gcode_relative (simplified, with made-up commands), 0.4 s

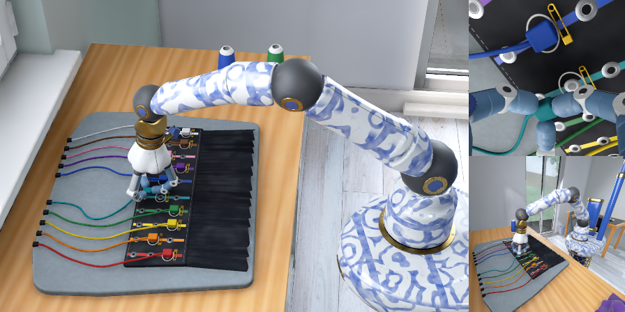R 623 -170 42, 11 -1 -99, -36 93 -5, 17, tips 0 -17 133, 12 7 132, -17 9 133. Camera 545 1085 1245, -7 -75 -66, -99 11 -2

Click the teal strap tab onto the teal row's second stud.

G91 G1 X-21.9 Y3.0 Z-4.1 A0.0 B0.0 C0.0 S2.1
M100 (thumb) 0.0 0.7 -1.0
M100 (index) -1.0 -0.2 -0.8
M100 (middle) 0.9 -1.0 -2.0
